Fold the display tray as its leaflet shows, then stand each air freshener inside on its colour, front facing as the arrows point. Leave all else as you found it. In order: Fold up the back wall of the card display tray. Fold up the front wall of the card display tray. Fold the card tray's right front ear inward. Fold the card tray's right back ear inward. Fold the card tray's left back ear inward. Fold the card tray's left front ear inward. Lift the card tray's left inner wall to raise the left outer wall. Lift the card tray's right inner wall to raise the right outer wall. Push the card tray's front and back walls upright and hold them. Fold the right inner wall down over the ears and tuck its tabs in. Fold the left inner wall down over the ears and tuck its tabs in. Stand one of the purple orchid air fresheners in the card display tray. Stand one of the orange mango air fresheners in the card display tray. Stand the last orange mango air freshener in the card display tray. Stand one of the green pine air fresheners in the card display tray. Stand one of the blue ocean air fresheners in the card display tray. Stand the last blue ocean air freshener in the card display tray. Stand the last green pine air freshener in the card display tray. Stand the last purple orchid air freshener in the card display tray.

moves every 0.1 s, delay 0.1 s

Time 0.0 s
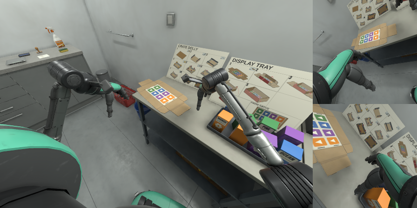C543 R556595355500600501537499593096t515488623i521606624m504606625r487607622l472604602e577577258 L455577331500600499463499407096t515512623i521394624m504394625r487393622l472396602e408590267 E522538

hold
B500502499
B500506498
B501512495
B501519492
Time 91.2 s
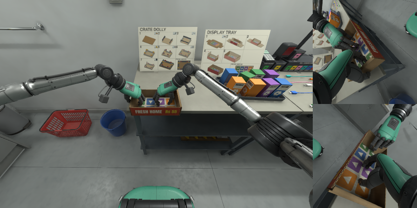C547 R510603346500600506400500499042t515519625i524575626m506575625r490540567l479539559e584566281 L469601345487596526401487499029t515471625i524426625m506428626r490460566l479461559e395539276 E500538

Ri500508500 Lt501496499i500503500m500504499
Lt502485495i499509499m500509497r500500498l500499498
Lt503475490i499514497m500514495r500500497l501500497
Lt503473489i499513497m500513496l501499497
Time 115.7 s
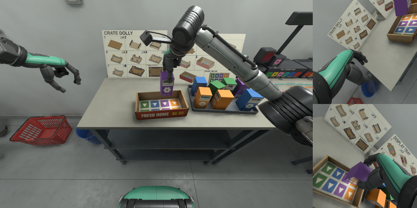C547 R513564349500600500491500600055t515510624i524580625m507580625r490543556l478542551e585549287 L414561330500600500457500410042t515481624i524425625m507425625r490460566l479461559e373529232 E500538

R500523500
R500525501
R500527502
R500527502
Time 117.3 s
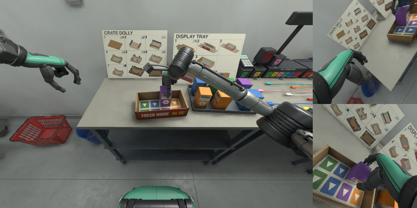C547 R513583350500600500491500600068t515504624i524588626m506587625r490542558l478541554e587558283 L414561330500600500457500410042t515481624i524425625m507425625r490460566l479461559e372529232 E500538

R500496500r500498506l501498505
R501481500t500501500r500499505l501499503
R503465499500502500500e499483507
R516464498500511500500l500500502
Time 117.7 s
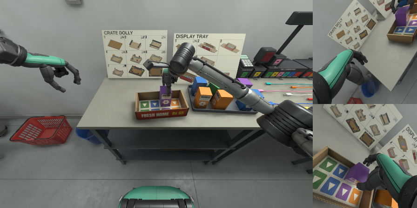C547 R513576350500600500492500600068t515505624i524588626m506588625r490540565l479539558e587555285 L414561330500600500457500410042t515481624i524425625m507425625r490460566l479461559e372529232 E500538

R531474497499522500500r500500501
R543484496499530499500l500500501
R549489495500534499500
R551494495500536499500e514495494
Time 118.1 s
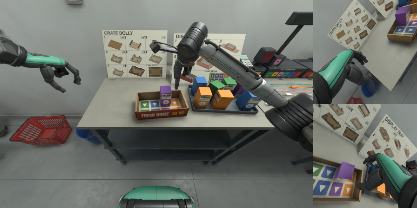C547 R529568348500600500529500596068t515505624i524588626m506588625r490540566l479539560e590551284 L414561330500600500457500410042t515481624i524425625m507425625r490460566l479461559e372529232 E500538

R551496495500536499500e517486494
R551497495500536499500e519479493
R552499495500536499500e522467492
R552502495499536499500e523459490
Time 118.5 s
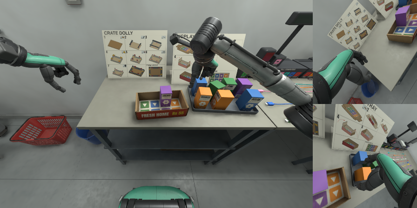C547 R550567346500600500572500569068t515505624i524588626m506588625r490540566l479539560e598543281 L414561330500600500457500410042t515481624i524425625m507425625r490460566l479461559e373529232 E500538

R553504495499536499500e520458489
R552505495500536500500e515464489
R550507495500535500500e511471490
R545507495500531499500e507477492
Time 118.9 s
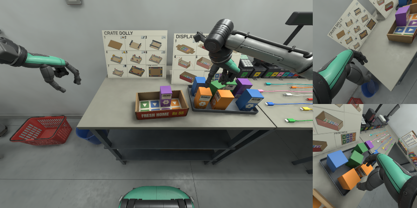C547 R571569344500600500597500525068t515505624i524588626m506588625r490540566l479539560e605528276 L414561330500600500457500410042t515481624i524425625m507425625r490460566l479461559e372529233 E500538

R537506496500526499500e504485495
R525504497500518499500e502492497
R515502498499511500500e501495498
R507500499500505500500e499497501
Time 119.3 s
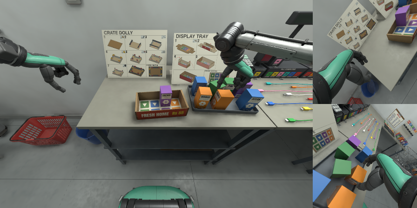C547 R583571343500600500600500497068t515505624i524588626m506588625r490540566l479539560e607524275 L414561330500600500457500410042t515481624i524425625m507425625r490460566l479461559e372529232 E500538

R502500500
hold
hold
hold
